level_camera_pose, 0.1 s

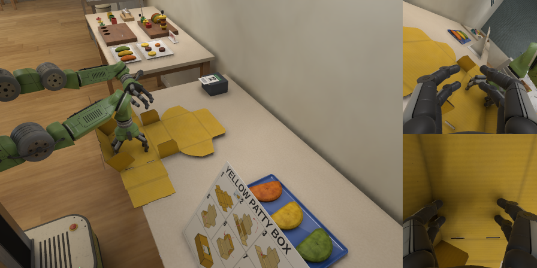R -298 801 833, 0 100 1, 89 0 45, 100, tips 18 -58 147, 18 58 146, -18 58 147, -18 -59 147. L -254 669 1007, 57 22 -79, -55 -61 -57, 36, tips 18 26 147, 18 -26 147, -18 -25 147, -18 26 147. Base. Camera 1618, 0 65 76, 100 0 0
R426700458500600501589500545100t500500500i500500500m500500500r500500500 L436667502557522421445439443036t500500500i500500500m500500500r500500500 B500500500

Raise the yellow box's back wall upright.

R425703458498600501590502544100t500499500m500499501r500506501 L447669506564528429460433437036
